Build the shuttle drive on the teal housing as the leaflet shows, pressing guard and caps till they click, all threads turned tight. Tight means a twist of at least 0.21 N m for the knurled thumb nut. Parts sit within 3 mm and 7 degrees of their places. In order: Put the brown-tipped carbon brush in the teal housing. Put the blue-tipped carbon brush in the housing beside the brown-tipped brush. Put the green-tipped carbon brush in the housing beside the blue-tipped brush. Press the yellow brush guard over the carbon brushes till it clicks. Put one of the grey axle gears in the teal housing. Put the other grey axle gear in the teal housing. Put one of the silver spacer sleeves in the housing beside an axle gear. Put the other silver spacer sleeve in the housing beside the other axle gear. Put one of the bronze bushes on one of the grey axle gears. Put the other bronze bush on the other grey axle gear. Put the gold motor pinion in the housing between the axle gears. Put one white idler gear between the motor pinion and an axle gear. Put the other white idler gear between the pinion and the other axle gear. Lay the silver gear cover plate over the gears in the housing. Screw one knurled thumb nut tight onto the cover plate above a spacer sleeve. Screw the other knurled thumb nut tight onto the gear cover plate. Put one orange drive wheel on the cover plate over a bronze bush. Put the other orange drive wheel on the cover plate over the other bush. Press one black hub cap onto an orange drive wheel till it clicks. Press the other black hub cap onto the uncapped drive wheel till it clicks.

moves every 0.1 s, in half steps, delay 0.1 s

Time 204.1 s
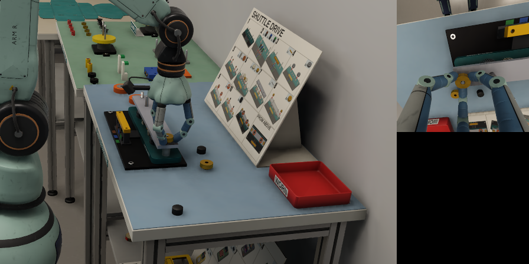C524 R491643565501600500556500583022t500481646i516510646m483510646e417539549

R500496500500610500500
R500498500500610500500
R500498500500610500500
R500496500500608500500
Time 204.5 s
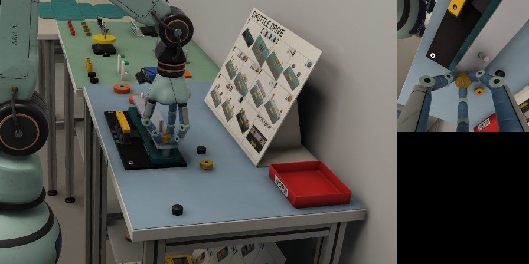C524 R491643565501600500599499515022t500481646i516510646m483510646e417539549

R500496500500610500500i465478470m536480470
R500498500500610500500
R500498500500610500500
R500496500500612500500
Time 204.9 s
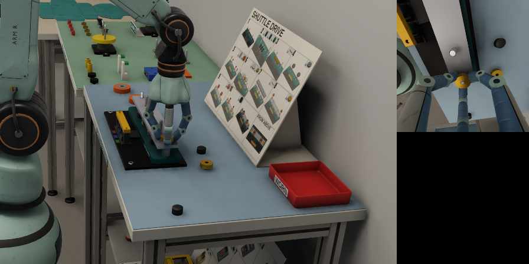C524 R491643565501600499578499437022t500481646i517510646m484510646e417539549

R500496500500606500500
R500496500500578500500
R500496500500550500500
R500496500500536500500
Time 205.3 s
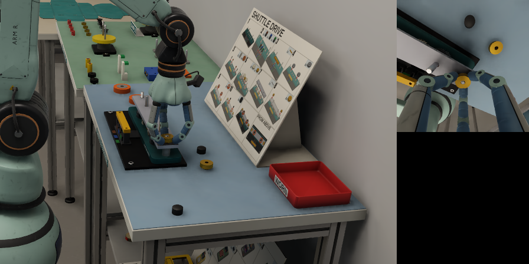C524 R491643565500600500525500403022t500481646i517509646m484511646e417539549

R500496500500532500500
R500496500500530500500i463479470m534478470
R500496500500528500500
R500496500500528500500i462482470m533475470
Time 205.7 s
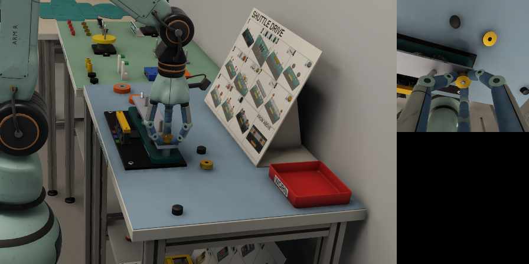C524 R491643565500600500497500400022t500481646i518507646m485513646e417539549

R500496500500528500500t500525486i467486477m527477477
R500496500500526500500i466488478m526476478
R500496500500524500500t500527484i463487474m528473474
R500498500500522500500t500530482i460485470m531472470
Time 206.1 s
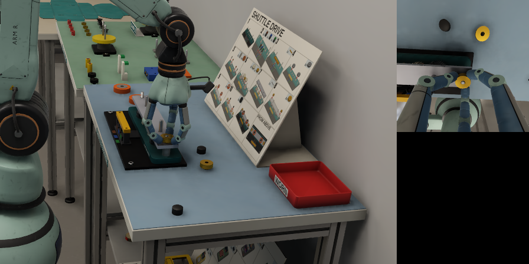C524 R491643565500600500477500403023t500481646i518506646m486514646e417539549

R500498500500522500500
R499496502500522500500i461484470m531471470
R499496502500520500500
R499498502500518500500
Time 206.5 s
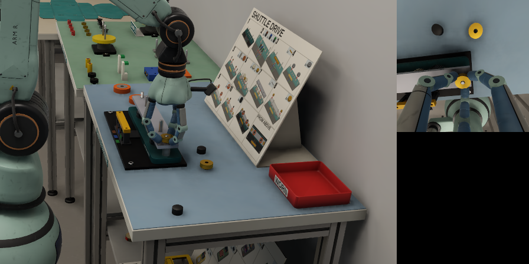C524 R491643565501600500461500408022t500481646i517509646m486513646e417539549

R499496502500518500500m530470469
R499496502500518500500
R499498502500514500500
R499496502500508500500
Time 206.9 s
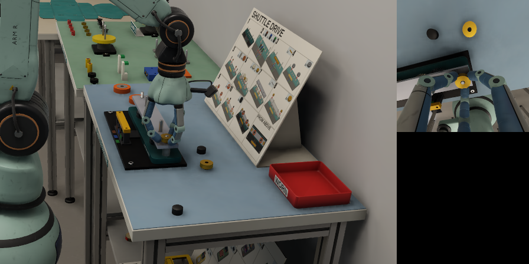C524 R491643565501600500450500413022t500481646i517508646m486513646e417539549

Ri461485470m529469469
hold
hold
hold
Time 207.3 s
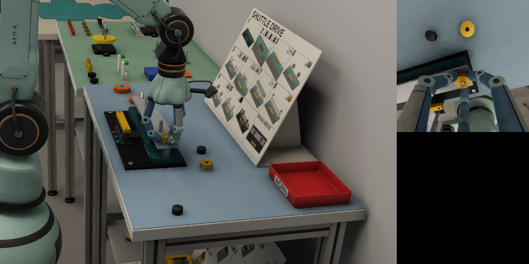C524 R491643565501600500448500414022t500481646i517509646m485513646e417539549

R499498502500510500500t501530481m530468468
R499498502500516500500
R500496500500518500500t501529482m533475469
R499496502500520500500t501529482m535478470
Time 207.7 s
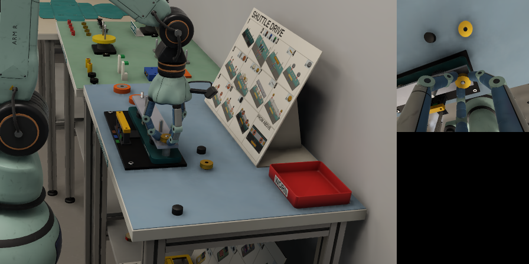C524 R491643565501600500442501418022t500481646i516510646m481505645e417539549

R499498502500520500500
R499498502500520500500t501529482i462482470m536480470
R499496502500520500500
R499496502500520500500
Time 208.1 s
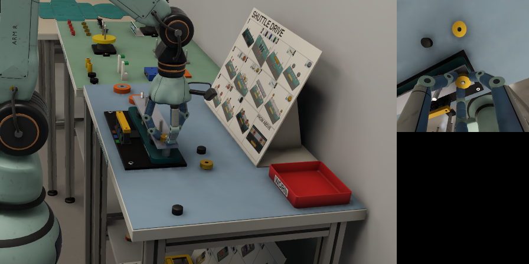C524 R491643565501600500431501427022t500481646i516510646m482506646e417539549

R500498500500520500500
R500498500500520500500
R500498500500520500500
R500498500500520500500
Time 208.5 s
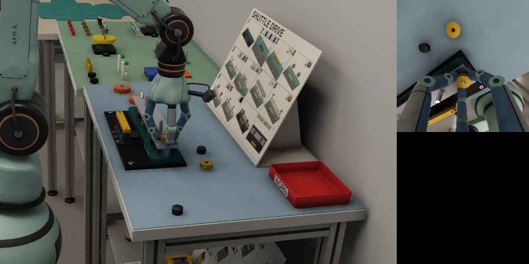C524 R491643565501600500423501436022t500481646i517509646m483508646e417539549

hold
R500498500500506500500
Ri459486469m534477469
hold
